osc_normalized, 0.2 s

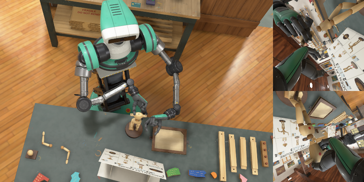R 447 -28 1179, 87 -47 15, 47 68 -57, 53, tips 16 11 124, 24 81 125, 6 77 125, -10 43 56, -22 42 51. L 570 5 1163, 70 -70 -14, 69 72 -10, 44, tips 15 -17 124, 24 -76 125, 7 -76 125, -10 -41 66, -22 -39 60. Base. Camera 980 -490 2926, -36 27 -90, 41 91 11

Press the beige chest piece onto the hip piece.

[-0.006, -0.002, -0.015, -0.005, 0.003, -0.001, 0.21, 0.000, 0.000, 0.000, 0.000, 0.000, 0.000, 0.000, 0.000, 0.000, 0.000, 0.000, 0.000, 0.000, 0.000, 0.000, 0.000, 0.000, 0.000, 0.000, 0.000, 0.000, 0.08, 0.000, 0.000, 0.000, 0.000, 0.000, 0.000, 0.000, 0.000, 0.000, 0.000, 0.000, 0.000, 0.000, 0.000, 0.000, 0.000, 0.000, 0.000]
